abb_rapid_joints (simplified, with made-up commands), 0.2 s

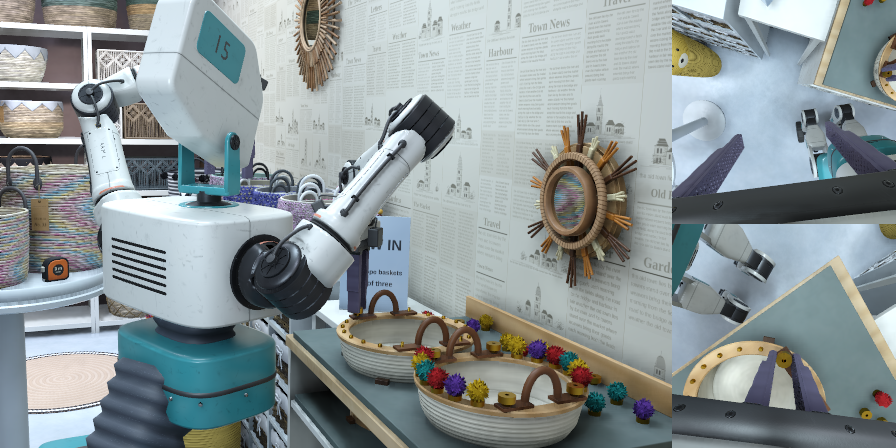R joints 139 14 -123 103 -44 69 132, 389 -49 909, 0 0 -100, 92 39 0, 24. L joints -3 143 36 87 -33 110 -152, 327 296 1156, 0 0 -100, 0 -100 0, 128. Torso joints 216. Base. Camera -646 -1027 1274, 70 70 -14, 71 -70 2
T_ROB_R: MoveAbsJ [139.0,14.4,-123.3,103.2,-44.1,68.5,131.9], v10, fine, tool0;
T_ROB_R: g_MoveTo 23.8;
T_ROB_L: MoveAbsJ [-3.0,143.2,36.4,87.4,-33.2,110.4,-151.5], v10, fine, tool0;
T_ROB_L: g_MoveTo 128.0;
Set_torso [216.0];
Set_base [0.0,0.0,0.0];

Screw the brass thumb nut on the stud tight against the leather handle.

T_ROB_R: MoveAbsJ [139.3,14.2,-123.5,103.2,-43.8,68.4,133.8], v10, fine, tool0;
T_ROB_R: g_MoveTo 0.3;
